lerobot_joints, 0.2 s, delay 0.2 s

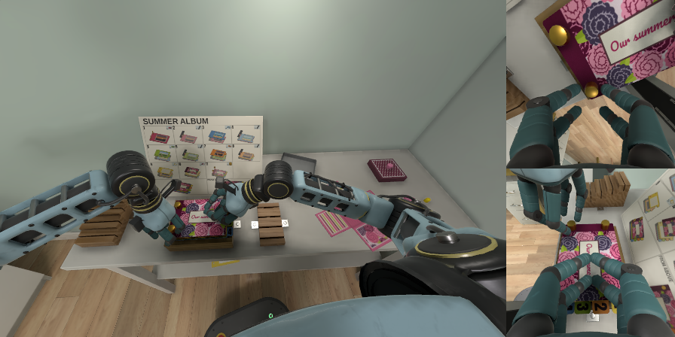R joints 25 45 -46 129 61 -56 78, 398 -6 100, 25 73 -64, 95 -32 0, 0, tips 18 -6 130, 19 7 130, -19 8 130, -19 -5 130. L joints 72 40 -79 117 -100 100 -60, 384 123 91, -7 7 -100, -70 -71 0, 27, tips 19 22 131, 19 -21 131, -19 -21 131, -19 21 131. Torso joints 668. Base. Head -20 49. Camera 126 -27 565, 62 -23 -75, -34 -94 0
{"right_j1.pos": 25.0, "right_j2.pos": 44.9, "right_j3.pos": -46.1, "right_j4.pos": 128.7, "right_j5.pos": 60.6, "right_j6.pos": -56.1, "right_j7.pos": 77.9, "right_grip.pos": 0, "right_thumb_x.pos": 18.2, "right_thumb_y.pos": -6.3, "right_thumb_z.pos": 129.9, "right_index_x.pos": 18.6, "right_index_y.pos": 7.0, "right_index_z.pos": 130.4, "right_middle_x.pos": -18.6, "right_middle_y.pos": 8.3, "right_middle_z.pos": 129.8, "right_ring_x.pos": -18.6, "right_ring_y.pos": -4.8, "right_ring_z.pos": 129.8, "left_j1.pos": 71.8, "left_j2.pos": 40.5, "left_j3.pos": -79.1, "left_j4.pos": 116.5, "left_j5.pos": -100.4, "left_j6.pos": 99.8, "left_j7.pos": -60.2, "left_grip.pos": 24, "left_thumb_x.pos": 18.6, "left_thumb_y.pos": 21.5, "left_thumb_z.pos": 131.0, "left_index_x.pos": 18.6, "left_index_y.pos": -21.5, "left_index_z.pos": 131.2, "left_middle_x.pos": -18.6, "left_middle_y.pos": -21.2, "left_middle_z.pos": 131.3, "left_ring_x.pos": -18.6, "left_ring_y.pos": 21.1, "left_ring_z.pos": 130.9, "t1.pos": 668.0, "forward.pos": 0.0, "left.pos": 0.0, "turn_left.pos": 0.0, "pan.pos": -20.1, "tilt.pos": 48.7}

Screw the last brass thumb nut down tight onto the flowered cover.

{"right_j1.pos": 25.0, "right_j2.pos": 44.9, "right_j3.pos": -46.1, "right_j4.pos": 128.6, "right_j5.pos": 60.5, "right_j6.pos": -56.1, "right_j7.pos": 77.8, "right_grip.pos": 0, "right_thumb_x.pos": 18.1, "right_thumb_y.pos": -5.0, "right_thumb_z.pos": 129.5, "right_index_x.pos": 18.6, "right_index_y.pos": 3.3, "right_index_z.pos": 128.9, "right_middle_x.pos": -18.6, "right_middle_y.pos": 5.7, "right_middle_z.pos": 129.0, "right_ring_x.pos": -18.6, "right_ring_y.pos": -2.0, "right_ring_z.pos": 129.1, "left_j1.pos": 67.4, "left_j2.pos": 40.7, "left_j3.pos": -74.4, "left_j4.pos": 116.8, "left_j5.pos": -99.8, "left_j6.pos": 98.0, "left_j7.pos": -1.7, "left_grip.pos": 24, "left_thumb_x.pos": 18.6, "left_thumb_y.pos": 22.1, "left_thumb_z.pos": 131.1, "left_index_x.pos": 18.6, "left_index_y.pos": -21.6, "left_index_z.pos": 131.2, "left_middle_x.pos": -18.6, "left_middle_y.pos": -20.9, "left_middle_z.pos": 131.4, "left_ring_x.pos": -18.6, "left_ring_y.pos": 20.8, "left_ring_z.pos": 130.8, "t1.pos": 667.8, "forward.pos": 0.1, "left.pos": 0.0, "turn_left.pos": 0.0, "pan.pos": -20.0, "tilt.pos": 48.7}
